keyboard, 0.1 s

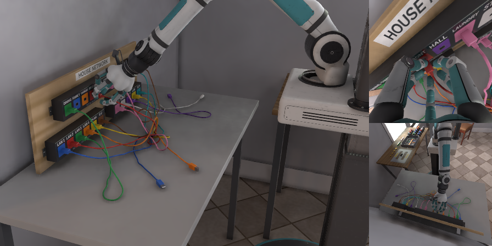R -275 524 1367, -68 70 25, 65 72 -23, 31, tips 0 -23 147, 22 -7 146, 14 19 147, -14 19 147, -22 -8 146. Base. Camera 707, 1 41 91, 100 -3 0

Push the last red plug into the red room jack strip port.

> i1 j2 x1
